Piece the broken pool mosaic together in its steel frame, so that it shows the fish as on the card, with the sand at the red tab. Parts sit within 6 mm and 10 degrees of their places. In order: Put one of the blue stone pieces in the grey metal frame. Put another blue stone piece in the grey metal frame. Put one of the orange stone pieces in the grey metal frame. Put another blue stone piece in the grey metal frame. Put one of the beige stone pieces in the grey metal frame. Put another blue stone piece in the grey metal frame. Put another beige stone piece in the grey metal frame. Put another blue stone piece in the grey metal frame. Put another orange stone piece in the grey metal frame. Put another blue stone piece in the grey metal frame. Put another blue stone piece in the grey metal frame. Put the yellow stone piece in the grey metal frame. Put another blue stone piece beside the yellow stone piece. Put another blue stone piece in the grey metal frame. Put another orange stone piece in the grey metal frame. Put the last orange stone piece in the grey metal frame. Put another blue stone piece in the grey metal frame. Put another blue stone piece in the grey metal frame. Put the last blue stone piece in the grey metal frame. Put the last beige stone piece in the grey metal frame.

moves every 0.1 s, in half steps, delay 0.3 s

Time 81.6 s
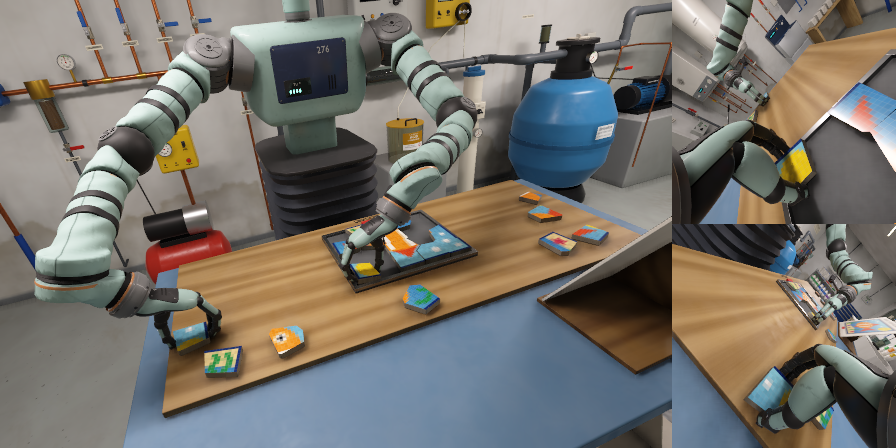C529 R431601354500600500591500542048t513506605i518567606m504567605e398536410 L503599385493599493592509539041t512490605i518438605m504436605e565548458

R507458507500504500500 L503474503t500510500i500487500m500488500
R516458510500508500500e479480501 L504466504501498501500i500487500m500488500
R524472513500514500500 L511466508501492501500
R531488517501518499500 L521472513501484501500t500502500
R540494520501522499500 L535482515503474500500
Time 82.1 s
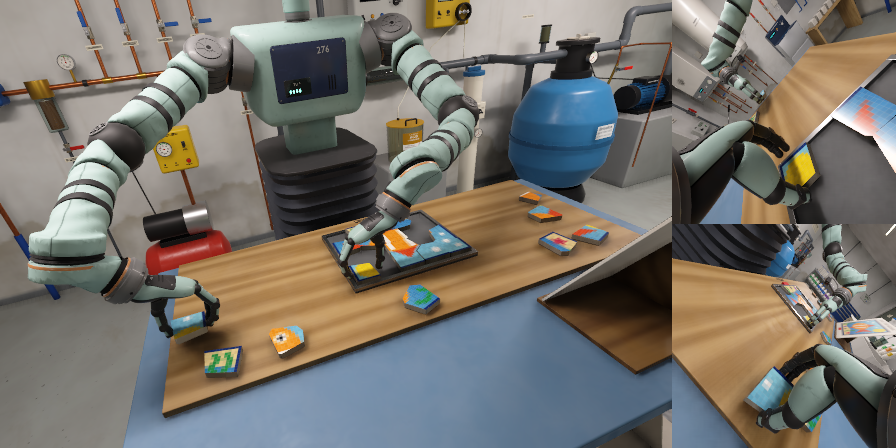C529 R432594354500600500591500541048t513506605i518567606m504567605e393534411 L503596385493599493592509539054t512496605i518429605m504428606e566547457

R548496522500528500500 L547492521506464500500
R558496530500532500500 L558496527506454500500e547510544
R564496532500536500500 L571498531506444500500
R569496532500540500500 L584498538507434499500
R574496534499542499500 L593498542507426499500
